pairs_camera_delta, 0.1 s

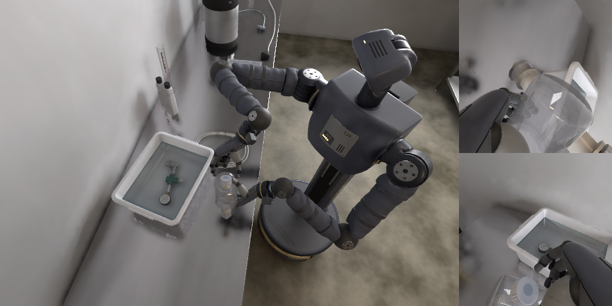R -13 71 882, 0 90 43, -99 -6 13, 40, tips 15 9 124, 15 84 125, 6 43 74, -10 40 66, -22 39 59. L -24 130 972, -87 -44 24, 32 -86 -39, 73, tips 14 -2 124, 21 -90 125, 4 -92 125, -12 -93 121, -27 -91 109. Camera 1945, 1 -55 -83

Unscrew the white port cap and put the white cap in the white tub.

R: position x=+1 y=+14 z=+8 rotation rx=-0.4 ry=-0.3 rz=-0.1 grip=-6 thumb thumb_x=+0 thumb_y=+7 thumb_z=+0 index index_x=+0 index_y=-8 index_z=+0 middle middle_x=+0 middle_y=+0 middle_z=-1 ring ring_x=+0 ring_y=+0 ring_z=-1 little little_x=+1 little_y=+0 little_z=-1 | L: position x=+0 y=+0 z=+0 rotation rx=-0.2 ry=+0.0 rz=+0.0 grip=-15 thumb thumb_x=+0 thumb_y=-33 thumb_z=-2 index index_x=-1 index_y=+18 index_z=-1 middle middle_x=+0 middle_y=+10 middle_z=-1 ring ring_x=+0 ring_y=+6 ring_z=+0 little little_x=+1 little_y=+0 little_z=+0
